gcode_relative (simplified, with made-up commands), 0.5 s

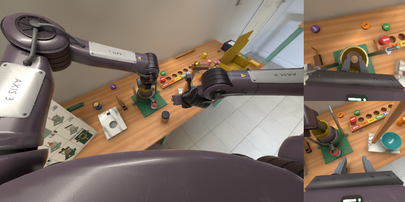R 440 -162 186, 55 9 -83, 16 -99 0, 48. L 580 17 150, 50 10 -86, 19 -98 0, 21. Base. Camera 126 -5 656, 54 -2 -84, -4 -100 0

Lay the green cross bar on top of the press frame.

T1 G91 G1 X0.3 Y0.0 Z-0.2
T2 G91 G1 X0.2 Y-0.1 Z0.6 A0.0 B0.0 C0.0 S31.0
